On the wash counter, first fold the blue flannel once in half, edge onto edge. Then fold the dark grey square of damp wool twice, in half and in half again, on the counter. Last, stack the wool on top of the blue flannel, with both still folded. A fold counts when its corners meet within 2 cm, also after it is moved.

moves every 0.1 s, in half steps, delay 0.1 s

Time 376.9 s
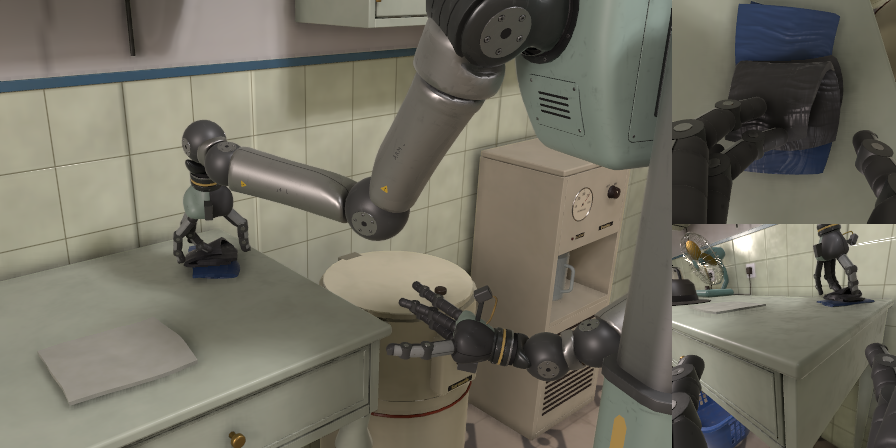C520 R528636493403488522523496597126t500424644i523602630m500574647r477603629e659596488 L439625554493594533598500520053t500567645i523477647m500496644r477442647e519585492

L503498497520478504500
L503498497508472503500
L504498499503468503500
L503498500501464502500
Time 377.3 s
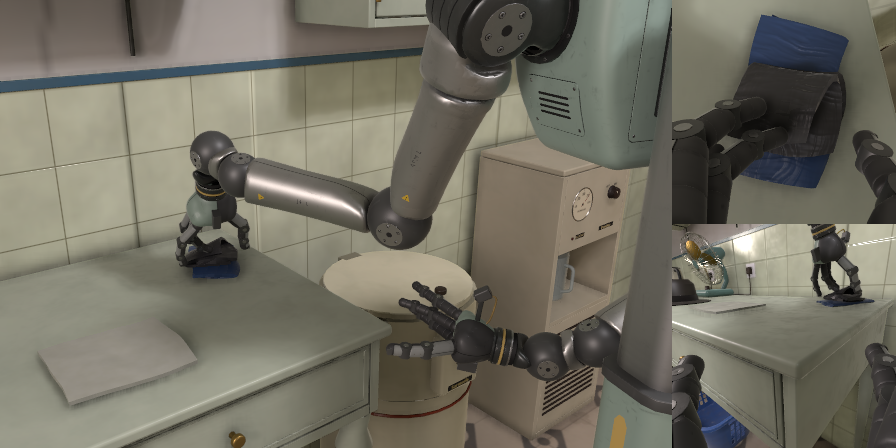C520 R528636493403488522523496597126t500424644i523602630m500574647r477603629e659596488 L438625553483591539592500539053t500567645i523477647m500496644r477442647e525589488

L504498502500464500500
L504498502500464500500
L503498500500464500500
L503498500498464501500
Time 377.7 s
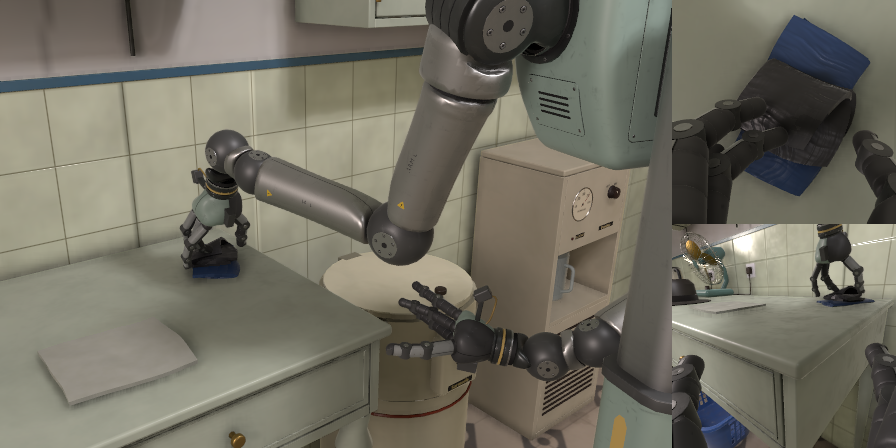C520 R528636493403488522523496597126t500424644i523602630m500574647r477603629e659596488 L439625554475591534580500560053t500567645i523477647m500496644r477442647e524591482

L501498502498464501500
L501498502500464500500
L503498500500468500500
L503496500501480502500
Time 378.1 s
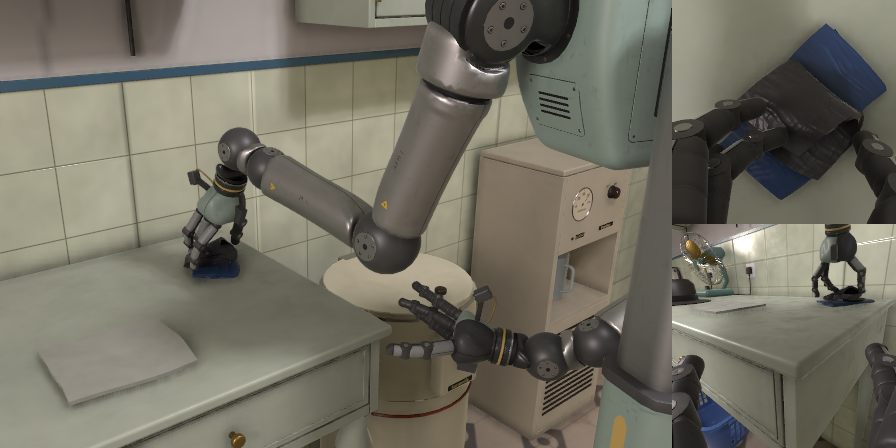C520 R528636493403488522523496597126t500424644i523602630m500574647r477603629e659596488 L438625554466591525558500581053t500567645i523477647m500496644r477442647e517591474

hold
L503496500500500500500
hold
L502498499t500491501
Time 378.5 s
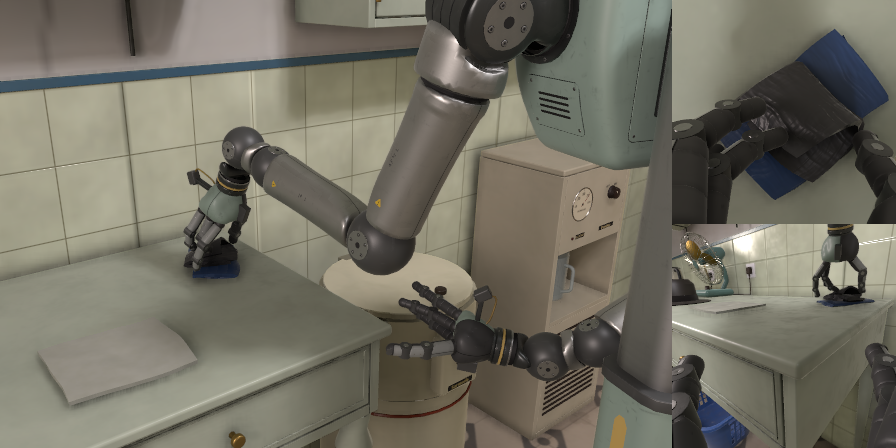C520 R528636493403488522523496597126t500424644i523602630m500574647r477603629e659596488 L438625554465591524556500583053t500567645i523477647m500496644r477442647e516591474

Lt500486503
Lt500486502
Lt500486501
Lt500486501
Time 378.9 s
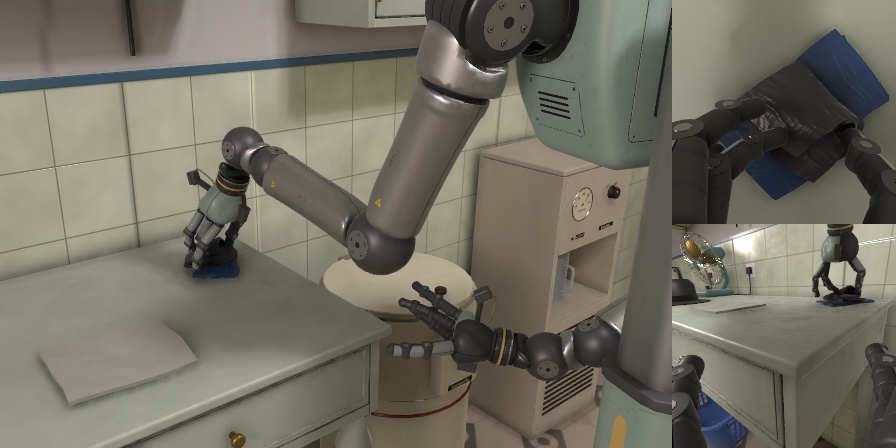C520 R528636493403488522523496597126t500424644i523602630m500574647r477603629e659596488 L438625554465591524556500583039t500553647i523477647m500496644r477442647e516591474

Lt500486500
Lt500486500
Lt500486499
Lt500486498
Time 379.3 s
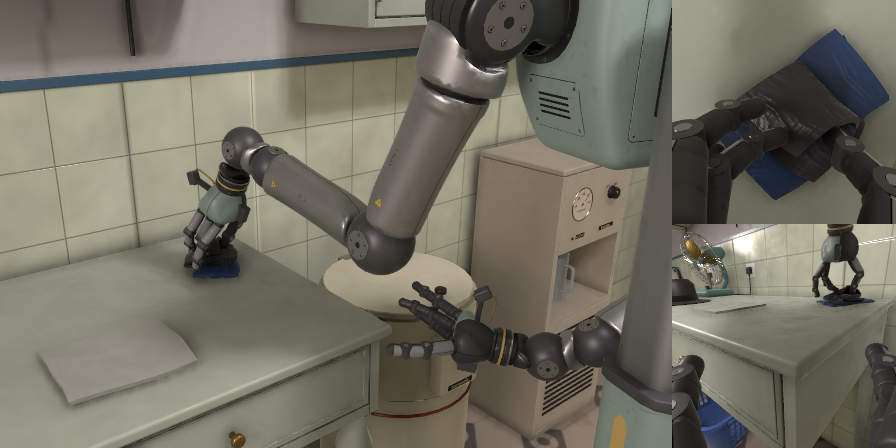C520 R528636493403488522523496597126t500424644i523602630m500574647r477603629e659596488 L438625554465591524556500583024t500538647i523477647m500496644r477442647e516591474

Lt500487498
hold
hold
hold
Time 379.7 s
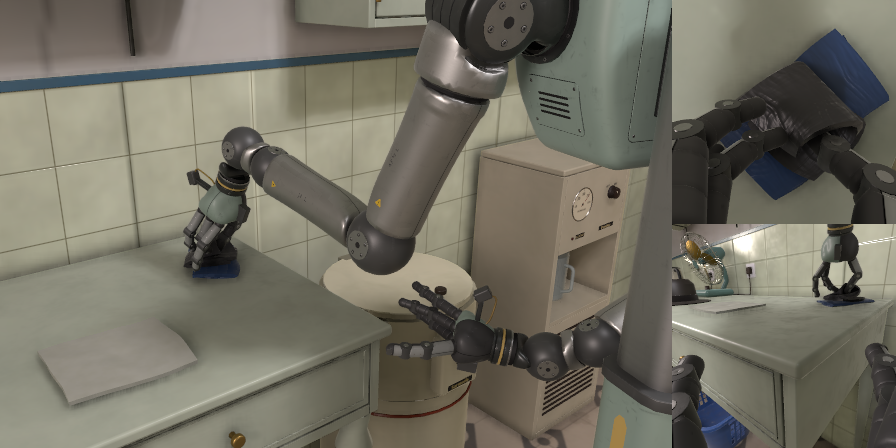C520 R528636493403488522523496597126t500424644i523602630m500574647r477603629e659596488 L438625554465591524556500583012t500526645i523477647m500496644r477442647e516591474

hold
hold
hold
L504498499500502500500
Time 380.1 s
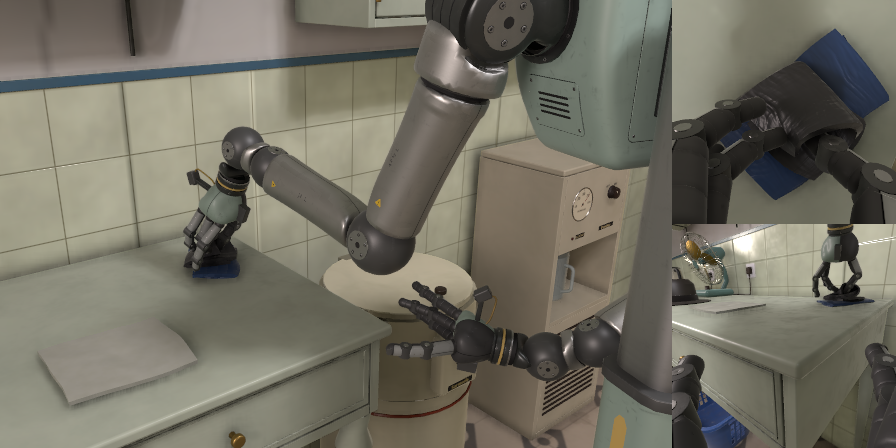C520 R528636493403488522523496597126t500424644i523602630m500574647r477603629e659596488 L438625554465591524556500583012t500525645i523477647m500496644r477442647e516591474

L504498499500504500500
L502496499500506500500
L502496499
L502498499500504500500
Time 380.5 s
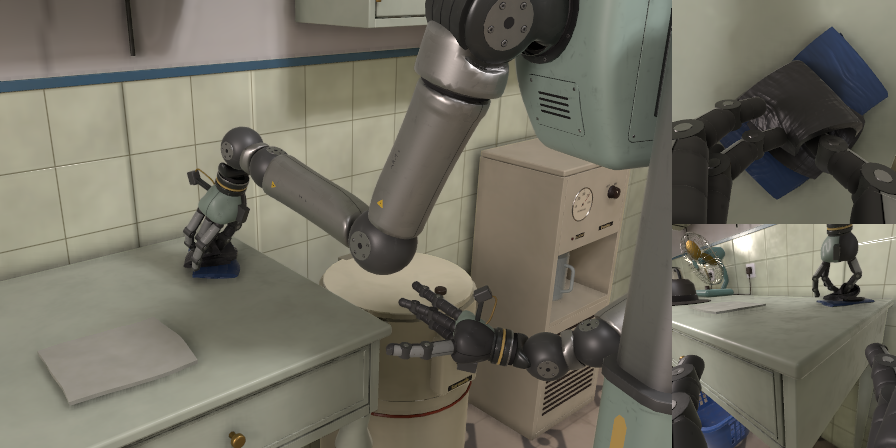C520 R528636493403488522523496597126t500424644i523602630m500574647r477603629e659596488 L438625554466591525559500581012t500525645i523477647m500496644r477442647e517591474

L502498499500506500500
hold
L503496500501504502500
hold
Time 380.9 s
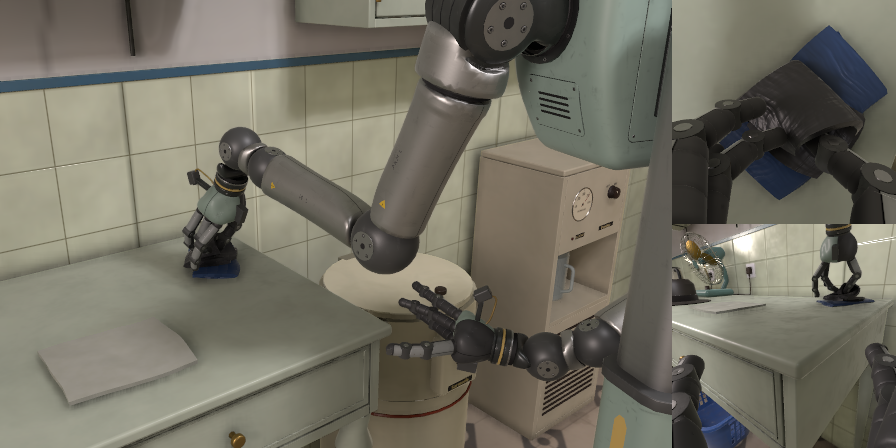C520 R528636493403488522523496597126t500424644i523602630m500574647r477603629e659596488 L438625554467591526562500579012t500525645i523477647m500496644r477442647e518591475

L504498499500502500500
L503498497
hold
hold
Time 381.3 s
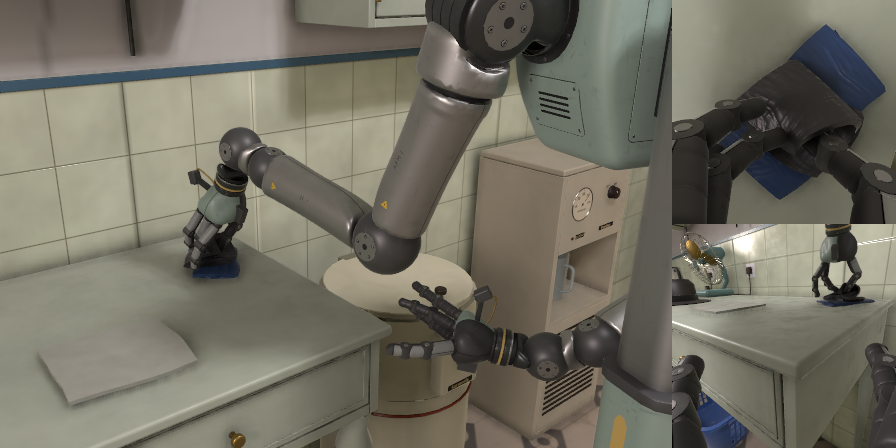C520 R528636493403488522523496597126t500424644i523602630m500574647r477603629e659596488 L438625554467591526562500578012t500525645i523477647m500496644r477442647e519591475

Lt500509500
hold
Lt500510500
Lt500509500
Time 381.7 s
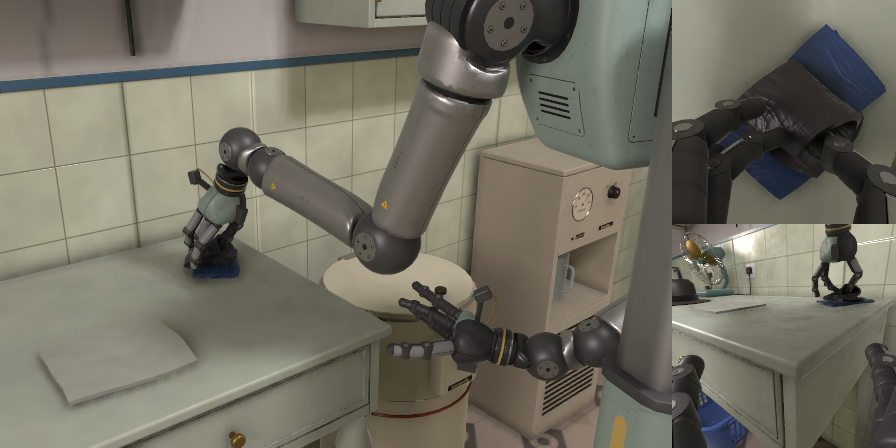C520 R528636493403488522523496597126t500424644i523602630m500574647r477603629e659596488 L438625554467591526562500578019t500533645i523477647m500496644r477442647e519591475

hold
hold
hold
hold
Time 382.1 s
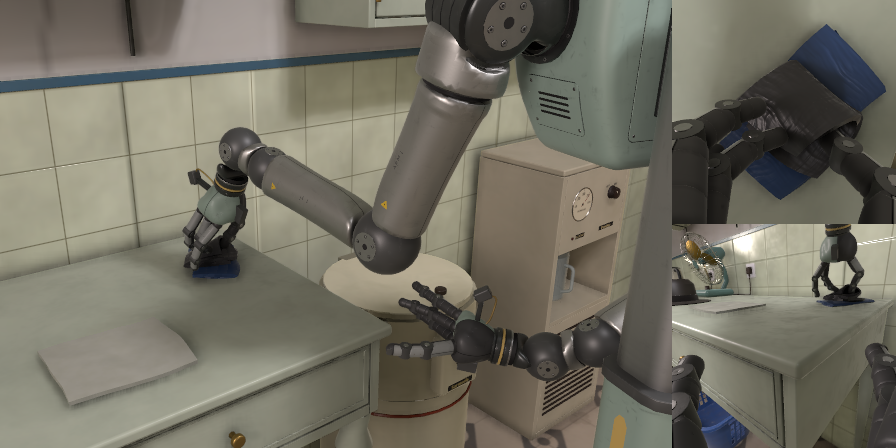C520 R528636493403488522523496597126t500424644i523602630m500574647r477603629e659596488 L438625554467591526562500578025t500538645i523477647m500496644r477442647e519591475

Lt500501500
hold
hold
L501492502491508508500
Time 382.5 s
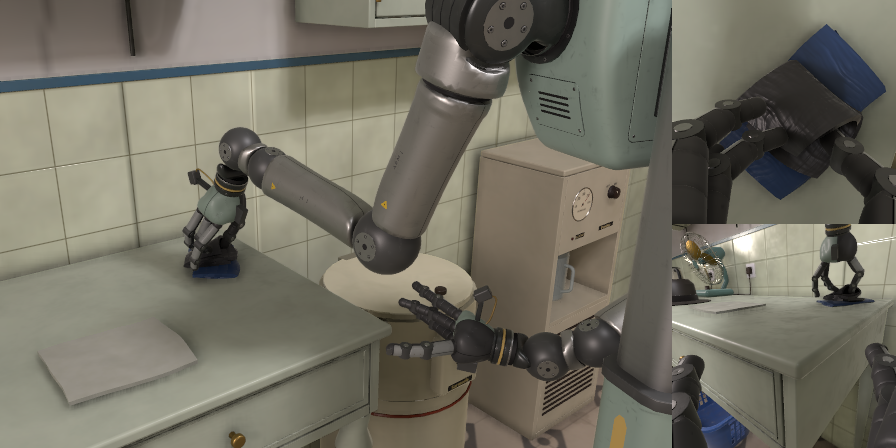C520 R528636493403488522523496597126t500424644i523602630m500574647r477603629e659596488 L438625554467591526562500578025t500539645i523477647m500496644r477442647e519591475

L501490504480514517500
L500490506477516520500
L500490506479518518500
L501488504479518518500
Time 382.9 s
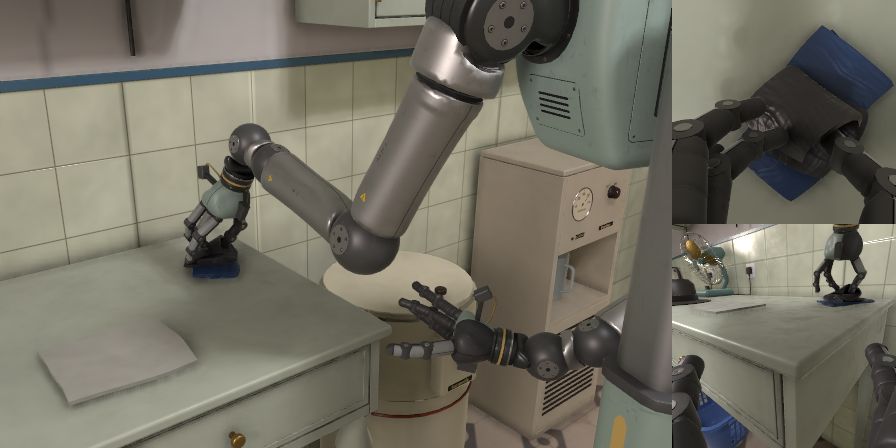C520 R528636493403488522523496597126t500424644i523602630m500574647r477603629e659596488 L438623556458589517570520569025t500539645i523477647m500496644r477442647e508588469

L501488504479516518500
L500488506479516518500
L500490506479516518500
L501490507480516520500
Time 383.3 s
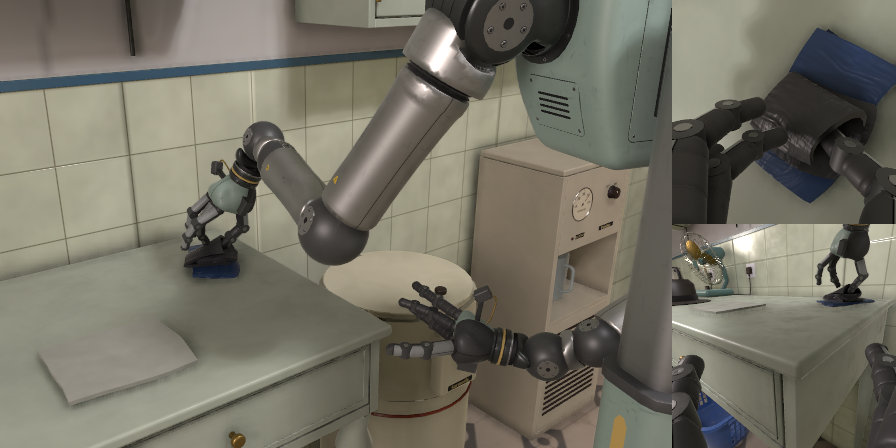C520 R528636493403488522523496597126t500424644i523602630m500574647r477603629e659596488 L437622557447584509573541555025t500539645i523477647m500496644r477442647e496582467

L501488504479516518500
L501488504479518518500
L501490504479518518500
L501490504480516517500
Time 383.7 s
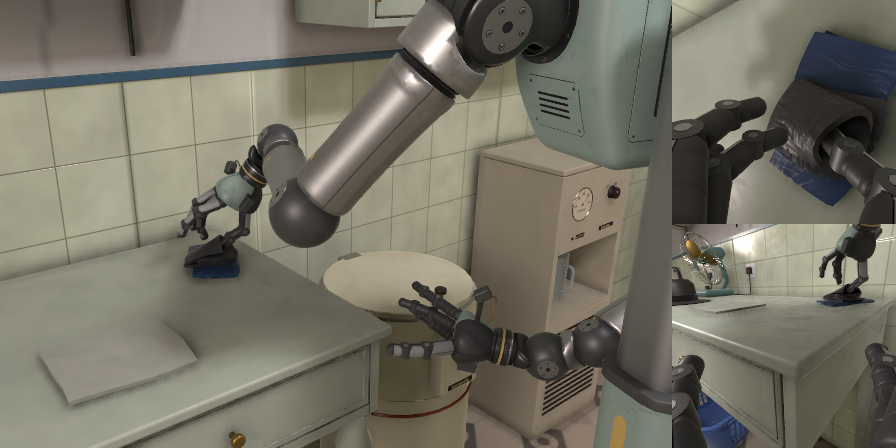C520 R528636493403488522523496597126t500424644i523602630m500574647r477603629e659596488 L437620558436577503572559537025t500539645i523477647m500496644r477442647e487576467

L500488506480514517500
L501492504488510510500
hold
L503498497500500500500
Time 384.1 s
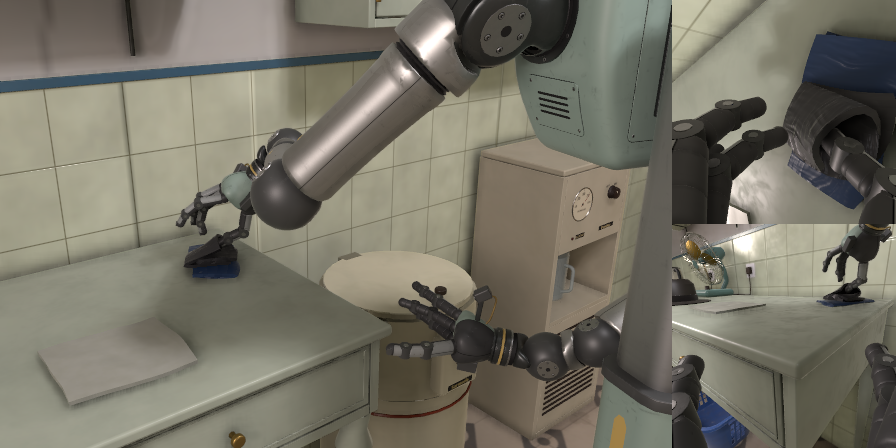C520 R528636493403488522523496597126t500424644i523602630m500574647r477603629e659596488 L437619559430572501569567526025t500539645i523477647m500496644r477442647e483571469

hold
hold
hold
L503498495500504500500
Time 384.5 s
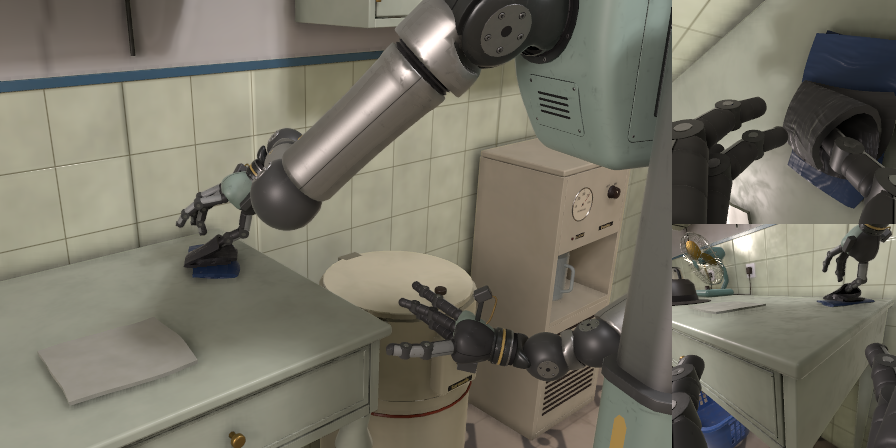C520 R528636493403488522523496597126t500424644i523602630m500574647r477603629e659596488 L437619559430572501569567526025t500539645i523477647m500496644r477442647e483571469

L505498490500508503500
L506496489500510503500
L506496489498508501500
L505498488498508501500
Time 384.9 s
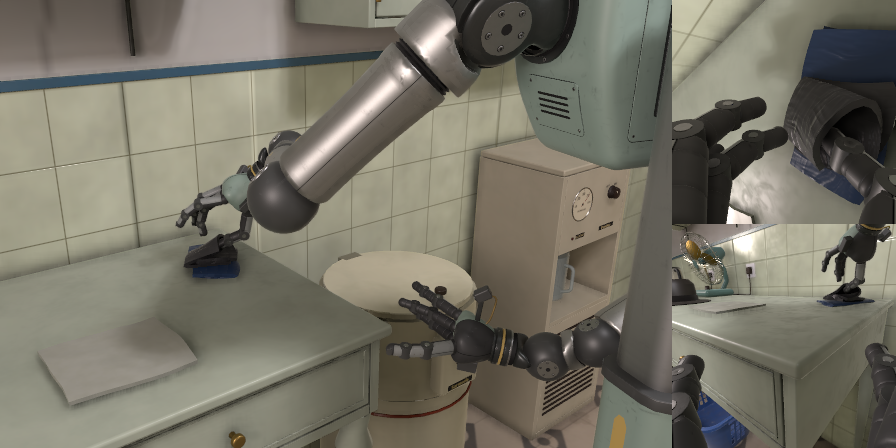C520 R528636492403488522523496597126t500424644i523602630m500574647r477603629e659596488 L437619558429571505570568522025t500539645i523477647m500496644r477442647e482571465

L504498489500508503500
L505498490500510503500
L506498489500508503500
hold
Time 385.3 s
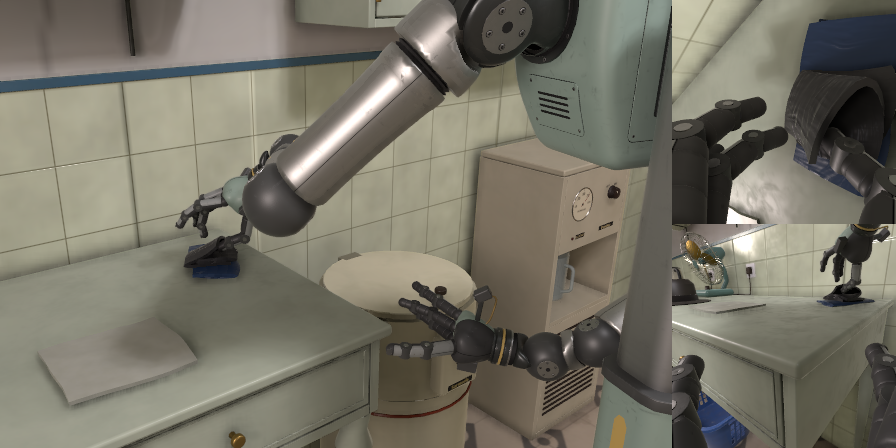C520 R528636493403488522523496597126t500424644i523602630m500574647r477603629e659596488 L438619555429569509570570517025t500539645i523477647m500496644r477442647e481571460

L503498497500502500500
hold
hold
hold
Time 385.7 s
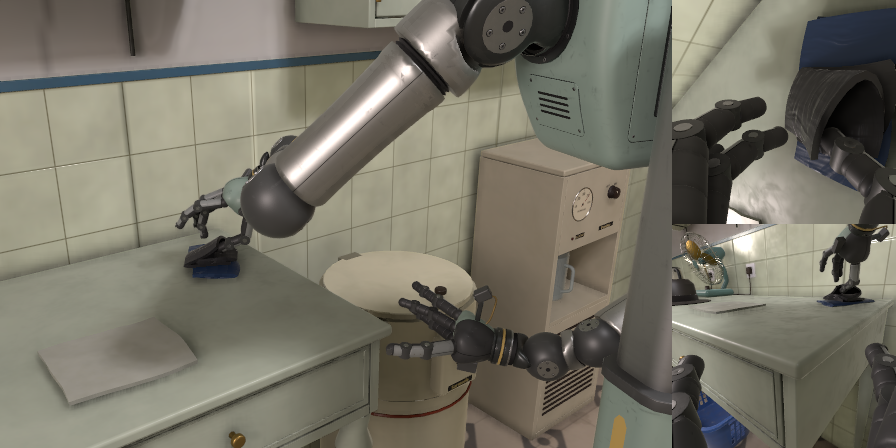C520 R528636493403488522523496597126t500424644i523602630m500574647r477603629e659596488 L438619555429569510570570516025t500539645i523477647m500496644r477442647e481571459

Lt500499500m500504497
hold
Lm500504497
hold
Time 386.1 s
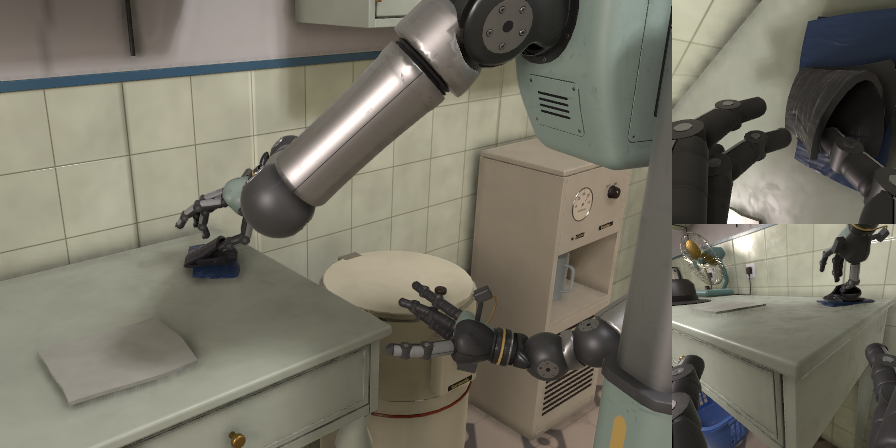C520 R528636493403488522523496597126t500424644i523602630m500574647r477603629e659596488 L438619555429569510570570516021t500538645i523477647m500499641r477442647e481571459

Lm500502499
hold
hold
hold
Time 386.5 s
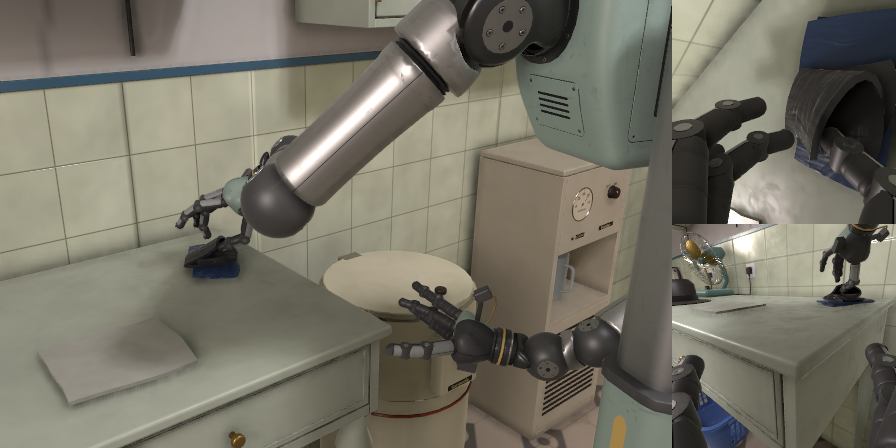C520 R528636493403488522523496597126t500424644i523602630m500574647r477603629e659596488 L438619555429569510570570516020t500538645i523477647m500501640r477442647e481571459

hold
L501500502505508490500e518518487
L498502504507514481500
L497504500507516478500
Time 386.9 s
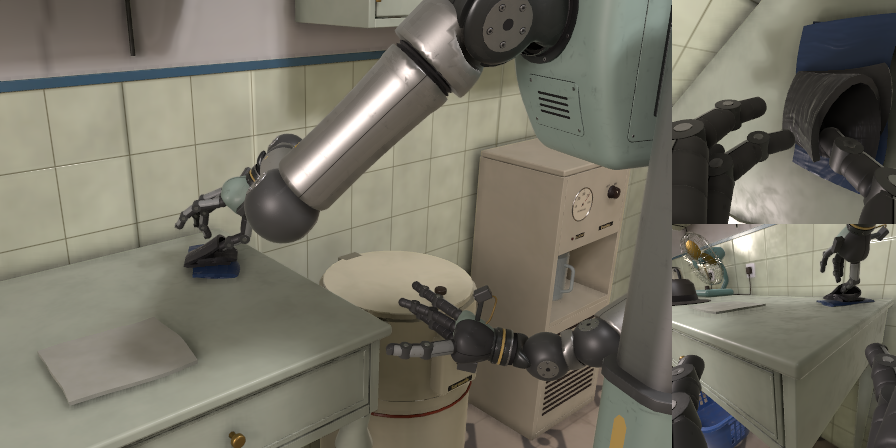C520 R528636493403488522523496597126t500424644i523602630m500574647r477603629e659596488 L438619556433573514574566515020t500538645i523477647m500501640r477442647e482572458

L498504501507516478500
L498506501510516478500
L498506501510516478500
L497504500509516479500
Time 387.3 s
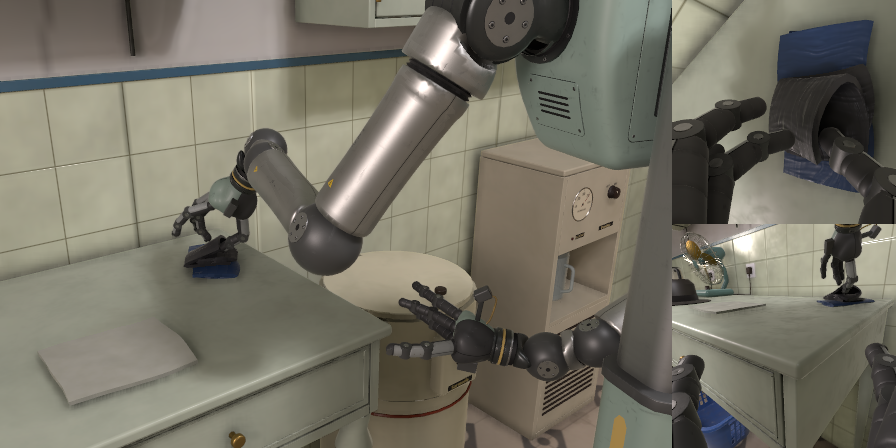C520 R528636493403488522523496597126t500424644i523602630m500574647r477603629e659596488 L437621556450582527586550508020t500538645i523477647m500501640r477442647e500586459

L497502500507516478500
L497502500507516478500
L500504500507516478500
L500504500504516478500
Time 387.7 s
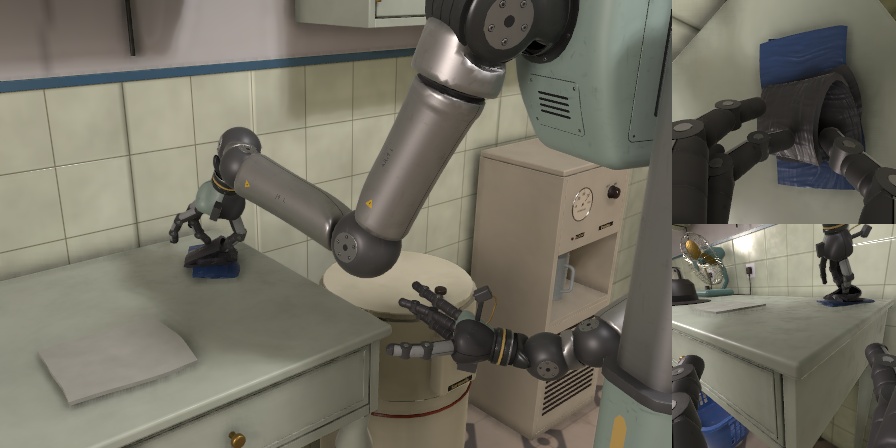C520 R528636493403488522523496597126t500424644i523602630m500574647r477603629e659596488 L436622556469587537594534499019t500538645i523477647m500501640r477442647e513590473

L502504499503516476500
L503504500503514476500
L506504500502514477500
L506502500502516477500
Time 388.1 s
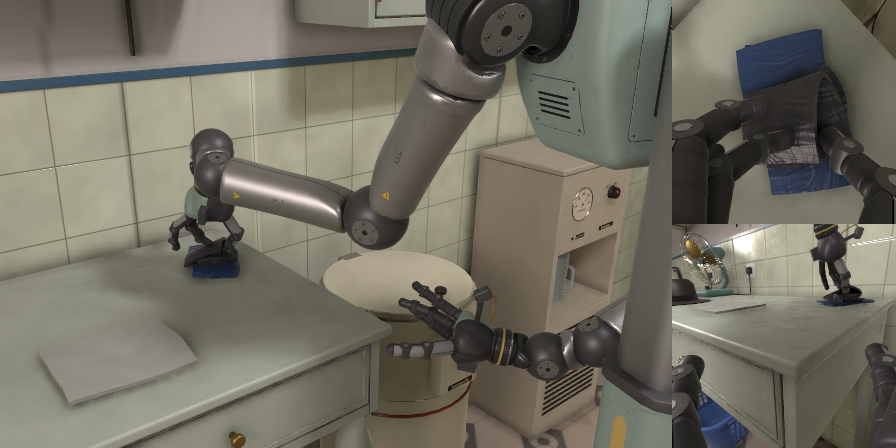C520 R528636493403488522523496597126t500424644i523602630m500574647r477603629e659596488 L437624557487590542598519490019t500538645i523477647m500501640r477442647e515586487

L506502500502516477500e469460550
L506500500501510486500
L503498497499502496500
hold
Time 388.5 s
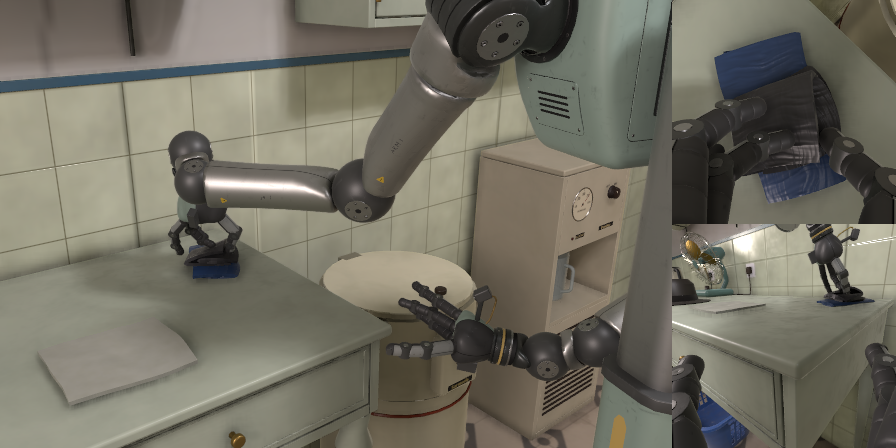C520 R528636493403488522523496597126t500424644i523602630m500574647r477603629e659596488 L438625557502590543598507481020t500538645i523477647m500501640r477442647e511579497

hold
hold
hold
L500498497499500493500
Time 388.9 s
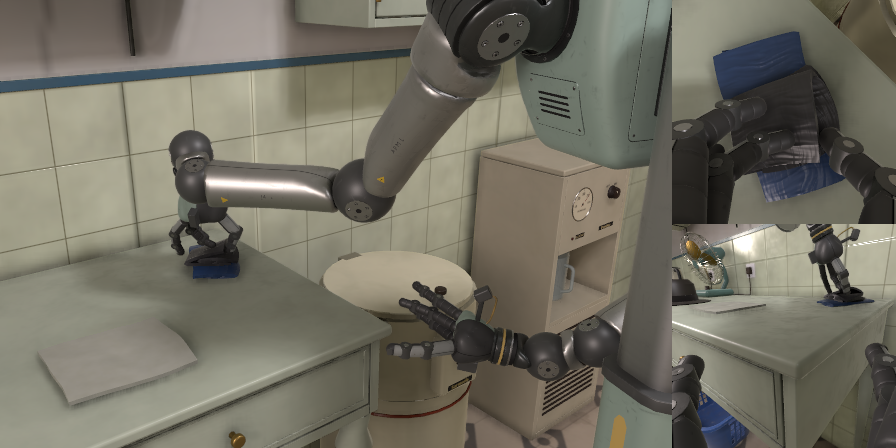C520 R528636493403488522523496597126t500424644i523602630m500574647r477603629e659596488 L438625557502590543598507481020t500538645i523477647m500501640r477442647e511579497

L502496499495500485500
L500496500496500483500
L500496500497500484500
L502496499498500491500
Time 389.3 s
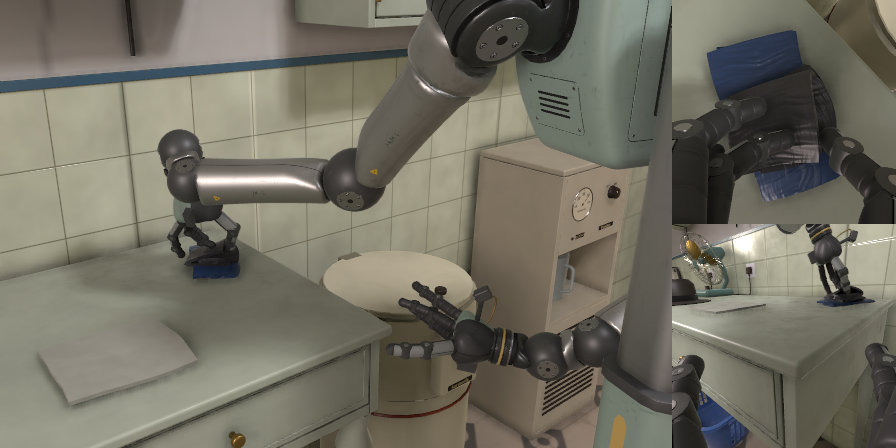C520 R528636493403488522523496597126t500424644i523602630m500574647r477603629e659596488 L438625557513590541598495481020t500538645i523477647m500501640r477442647e506574501

hold
hold
L503496500500500500500
L503498500
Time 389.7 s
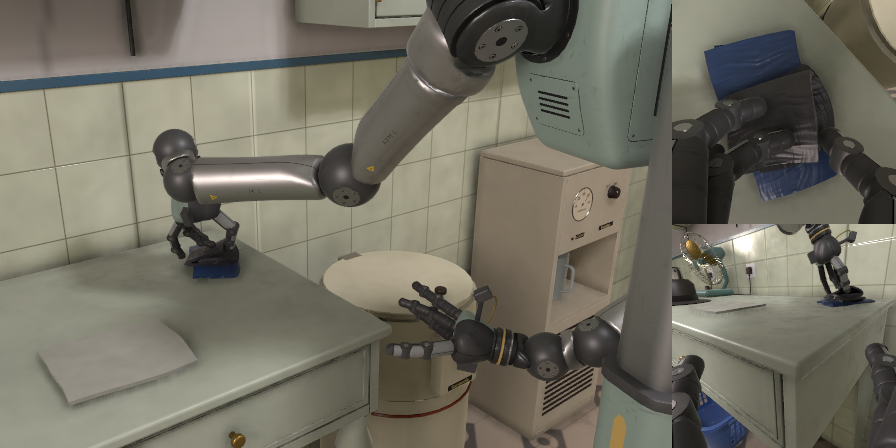C520 R528636493403488522523496597126t500424644i523602630m500574647r477603629e659596488 L438625557514591540598493481020t500538645i523477647m500501640r477442647e506574501

hold
Lt500509500
Lt500512500
Lt500512500
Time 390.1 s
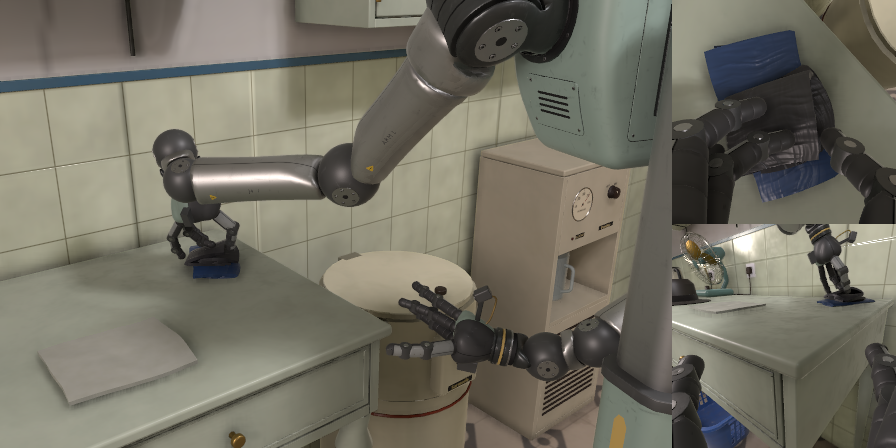C520 R528636493403488522523496597126t500424644i523602630m500574647r477603629e659596488 L438625557514591540598493481023t500542645i523477647m500501640r477442647e506574501

Lt500510500
Lt500507500
hold
hold
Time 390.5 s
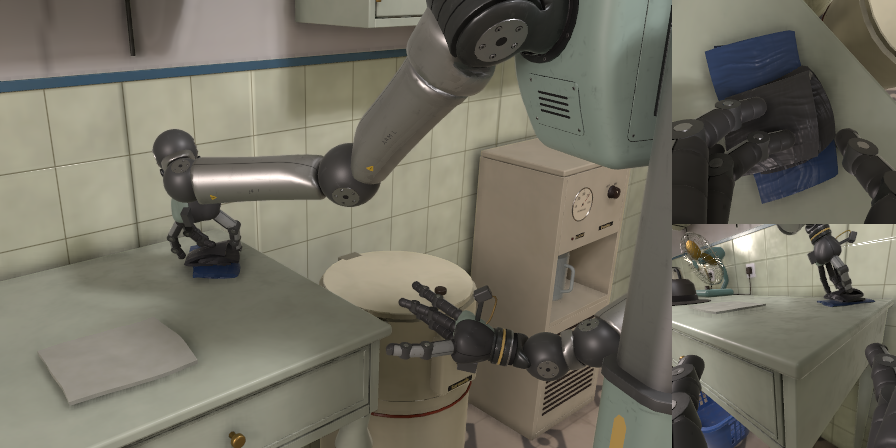C520 R528636493403488522523496597126t500424644i523602630m500574647r477603629e659596488 L438625557514591540598493481034t500553645i523477647m500501640r477442647e506574501

hold
hold
hold
hold
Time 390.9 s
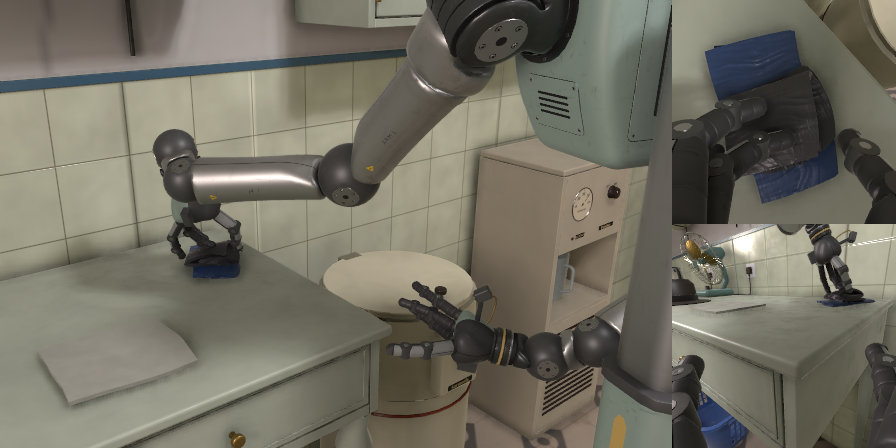C520 R528636493403488522523496597126t500424644i523602630m500574647r477603629e659596488 L438625557514591540598493481035t500554645i523477647m500501640r477442647e506574501

L503484497504496502500
L502472496507490502500
L503468495510486502500
L503472492511486504500
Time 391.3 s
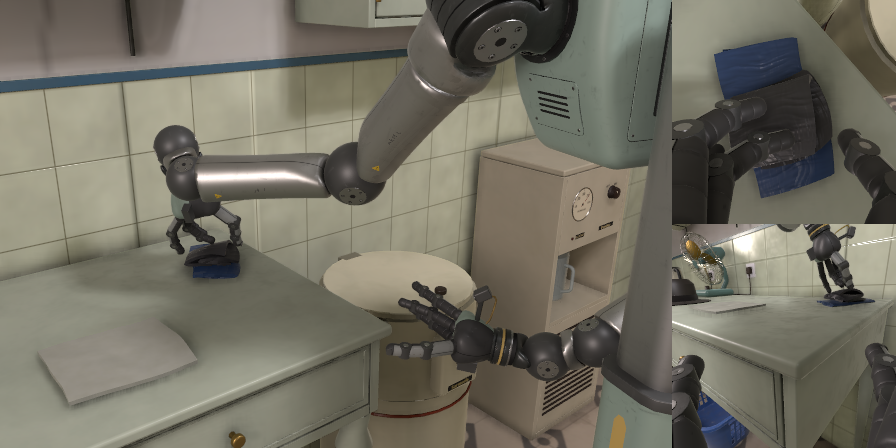C520 R528636493403488522523496597126t500424644i523602630m500574647r477603629e659596488 L438621556510589545599495487035t500554645i523477647m500501640r477442647e510574504

L501474489514484504500
L500474484514482504500
L499476480514482504500
L499478477514484504500
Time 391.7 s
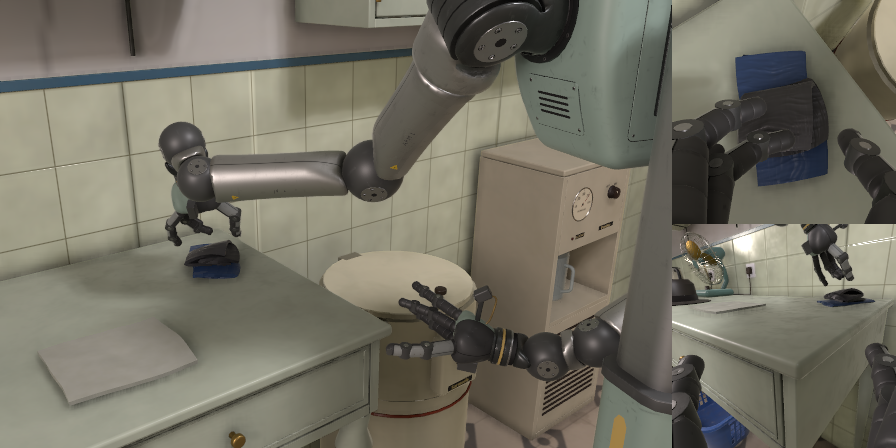C520 R528636493403488522523496597126t500424644i523602630m500574647r477603629e659596488 L437616553501584555600499500035t500554645i523477647m500501640r477442647e517574508

L495480473514482504500
L495482473513484502500
L500488482508490501500
L502494493
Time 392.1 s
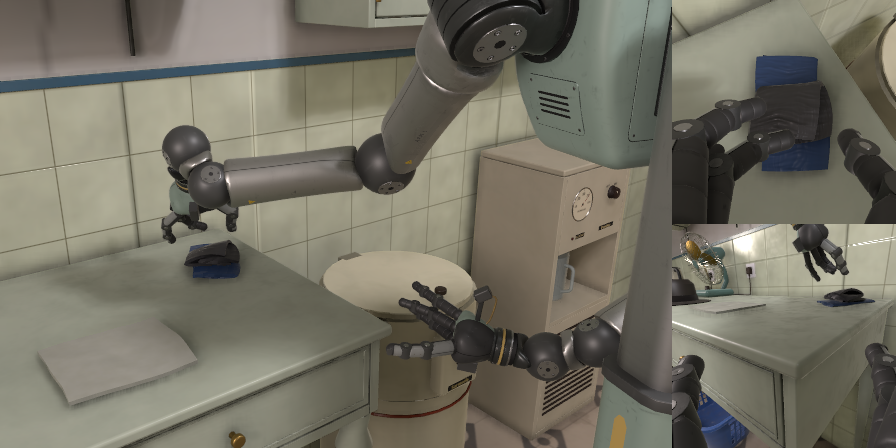C520 R528636493403488522523496597126t500424644i523602630m500574647r477603629e659596488 L436613549494579561599500510035t500554645i523477647m500501640r477442647e520572512

hold
hold
Lt500489500i500495500m500493503r500505500
Lt500486500i500492501
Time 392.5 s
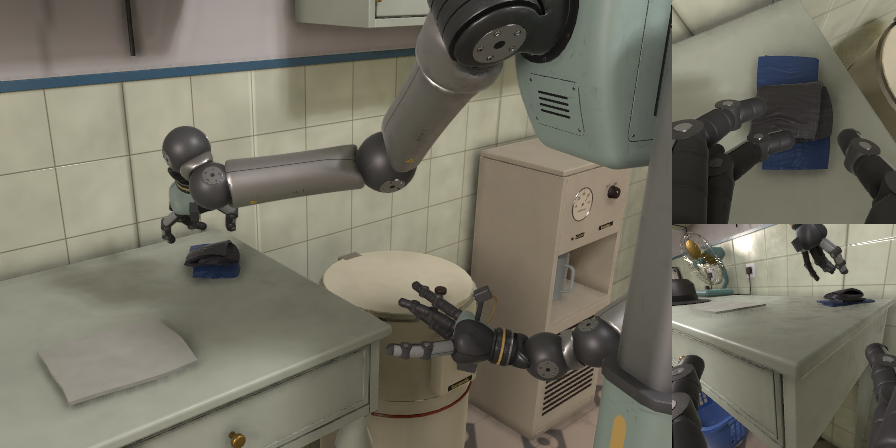C520 R528636493403488522523496597126t500424644i523602630m500574647r477603629e659596488 L436613548494579561599500511035t500554645i523477647m500501640r477442647e521571512

Lt500486500i500492501m500493503r500505500
Lt500489500i500492501m500493503r500504500
Lt500490500i500492501m500492503r500504500
Lt500491501i500492501m500492503
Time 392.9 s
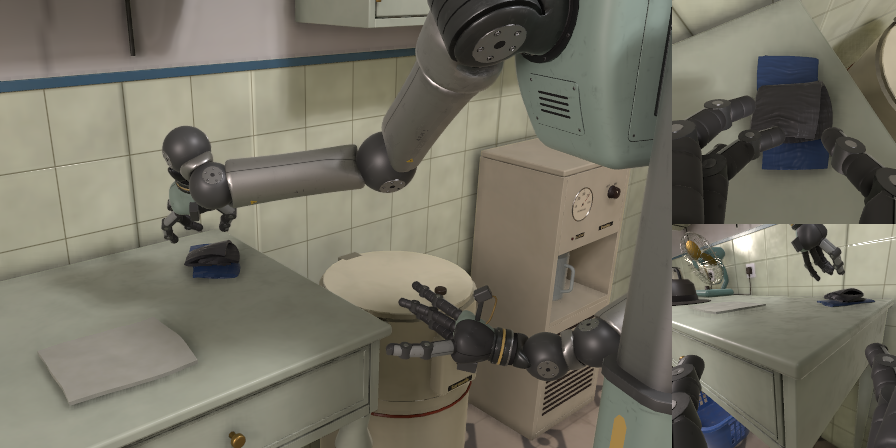C520 R528636493403488522523496597126t500424644i523602630m500574647r477603629e659596488 L436613548494579561599500511029t500539645i523468648m500492644r477448647e521571512

Lt500491501i500493500m500492503
Lt500492500i500494500m500492502
Lt500491500i500495499m500493502
Lt500491499i500495499m500494501
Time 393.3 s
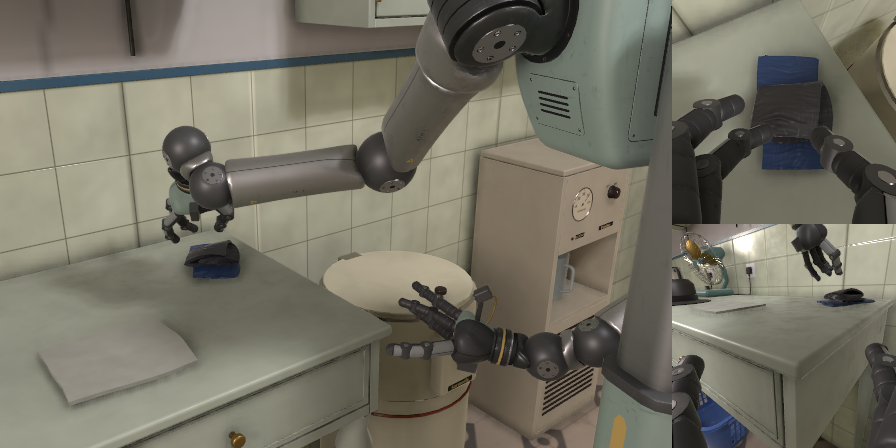C520 R528636493403488522523496597126t500424644i523602630m500574647r477603629e659596488 L436613548494579561599500511029t500530646i523460648m500483648r477450647e521572512

Lt500491499i500495499m500494500
Lt500491499i500494499m500495500
Lt500493499i500492500m500497499r500493499
Li500495500m500492501r500496500
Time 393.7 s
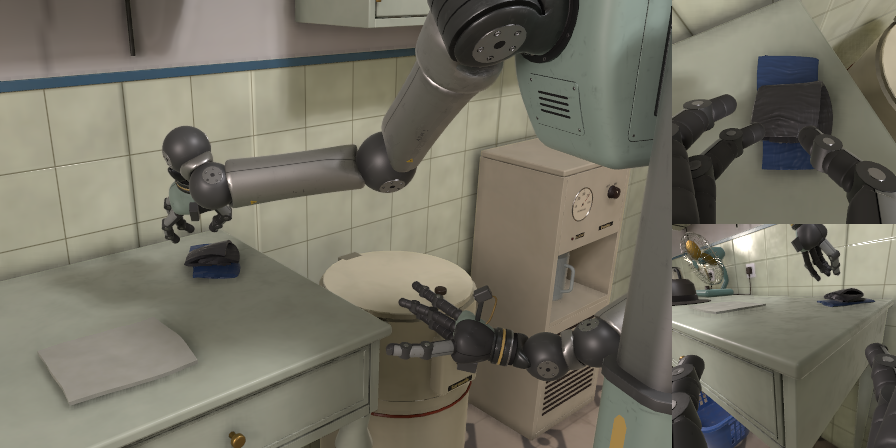C520 R528636493403488522523496597126t500424644i523602630m500574647r477603629e659596488 L436613548494579561599500511025t500519645i523452647m500476648r477449647e521571512

Li500495500m500492501
Li500496500m500492501r500499501
Lt500499500i500496500m500492501r500499501
Li500497500m500492501r500498501
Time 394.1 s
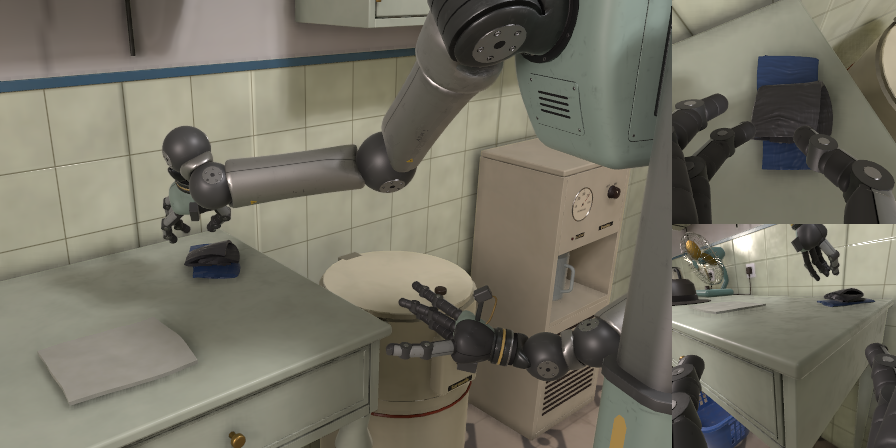C520 R528636493403488522523496597126t500424644i523602630m500574647r477603629e659596488 L436613548494579561599500511032t500517645i523447647m500467649r477445647e521571512

Li500497500m500492500r500497500
Li500497500m500492500r500497500
Lm500492500r500497500
Li500498500m500492500
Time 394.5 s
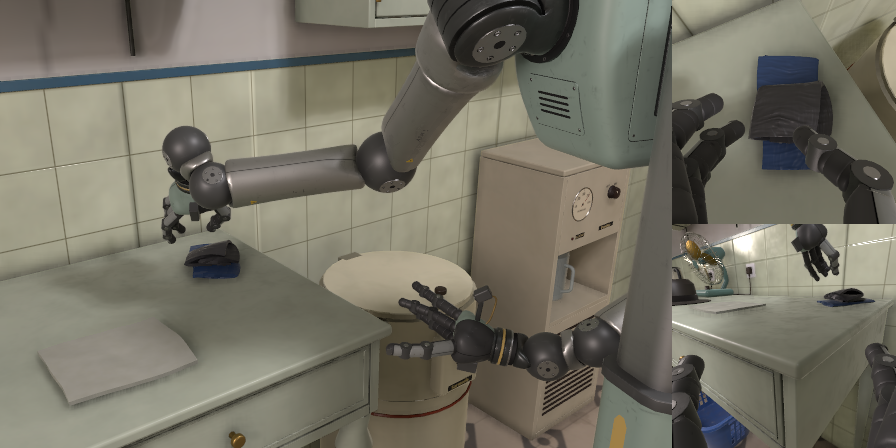C520 R528636493403488522523496597126t500424644i523602630m500574647r477603629e659596488 L436613548494579561599500511041t500517645i523444647m500457650r477442648e521571512

Li500498500m500492499r500497500
Lm500492499
Li500498500m500492499r500497500
L502498499498502501500m500492499
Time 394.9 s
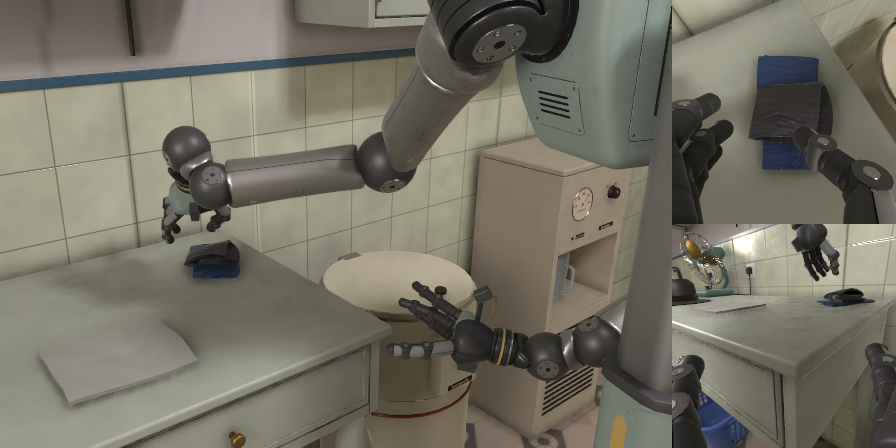C520 R528636493403488522523496597126t500424644i523602630m500574647r477603629e659596488 L436613548494579561599500511051t500516645i523442647m500448649r477439648e521571512

L502498499494512508500i500498500m500493499r500498500
L500496497488522516500m500494499r500498500
L499498496484528519500i500498500r500498500
L499498496484528519500m500497500r500498500
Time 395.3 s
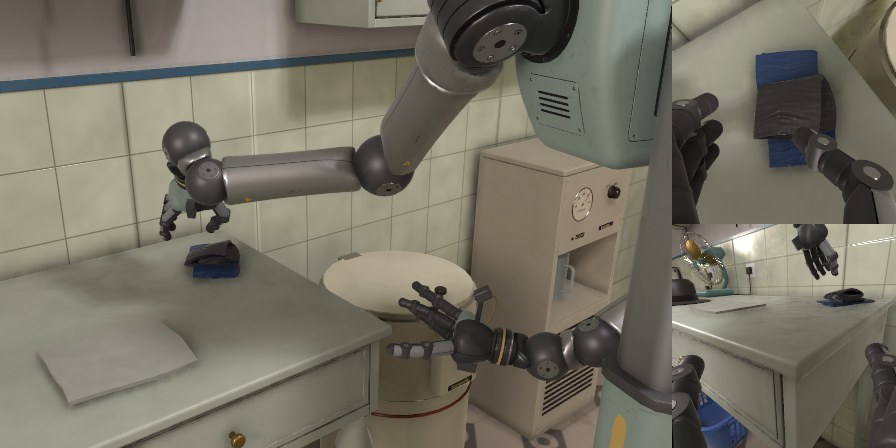C520 R528636493403488522523496597126t500424644i523602630m500574647r477603629e659596488 L435613548494583556599510496058t500516645i523440647m500441648r477436648e519573510

L497498497484528519500i500498500m500497500r500498500
L497498497484528519500r500498500
L496500495486528517500i500498500m500497500r500497500
L496500495486528517500i500498500e489514475
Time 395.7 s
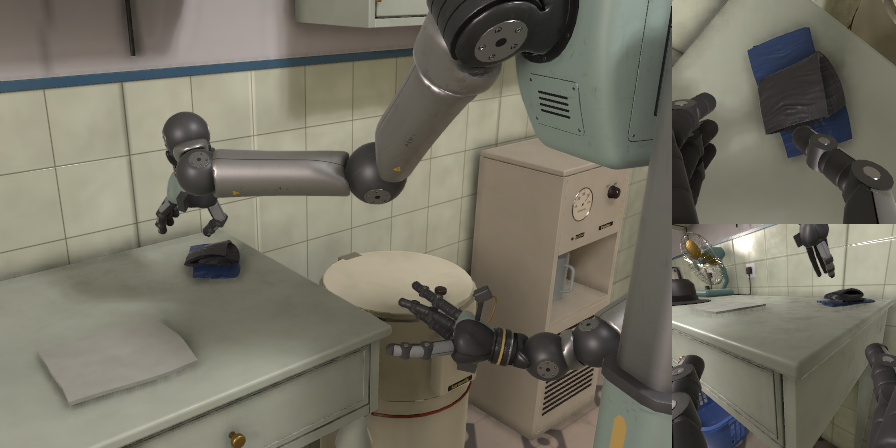C520 R528636493403488522523496597126t500424644i523602630m500574647r477603629e659596488 L434613548493588547594521474061t500516645i523438648m500438648r477433648e516575506

L495500497486528520500m500497500r500497500
L495500497486528520500i500498500m500497500r500497499
L493500495487528519500i500498500r500497499
L493504495490526519500i500498500m500497500r500497499
